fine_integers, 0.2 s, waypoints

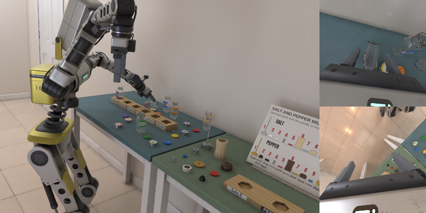R 331 -441 441, 0 0 -100, 0 100 0, 110. L 434 537 71, 54 46 -71, 65 -76 0, 70. Base. Camera 441 -1345 644, 3 95 -32, 100 0 10
33099,-44058,44134,-4,31413,-6,11000,43376,53740,7074,-25178,-9277,-10393,7018,0,0,0

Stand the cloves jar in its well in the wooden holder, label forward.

33119,-44042,44136,-4,31415,-9,11000,43382,53788,4806,-25176,-9276,-10415,7018,3,2,1
